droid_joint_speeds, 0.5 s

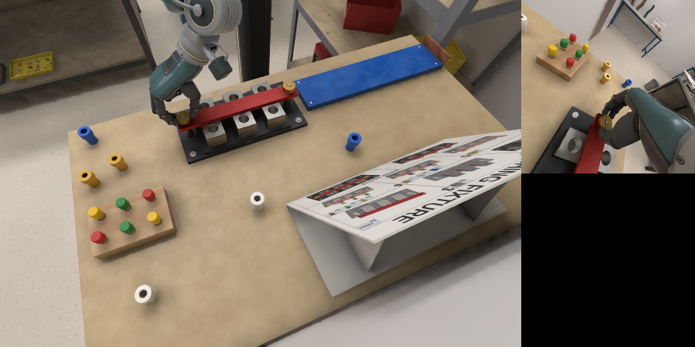R joints 84 62 -95 99 57 -104 129, 513 -391 931, 2 1 -100, -6 -100 -1, 22, tips 15 28 124, 24 65 124, 6 66 125, -10 43 56, -22 42 51. Torso joints 699. Base. Camera 920 -377 1386, -43 17 -89, 37 93 0

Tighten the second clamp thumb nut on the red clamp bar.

[0.19, -0.24, -0.25, -0.48, 0.59, -0.20, 0.81, 0.92, 0.000, 0.000, 0.000, 0.000, 0.000, 0.000, 0.000, 0.000, 0.000, 0.000, 0.000, 0.000, 0.000, 0.000, 0.000, -0.002, 0.000, 0.000, 0.000]
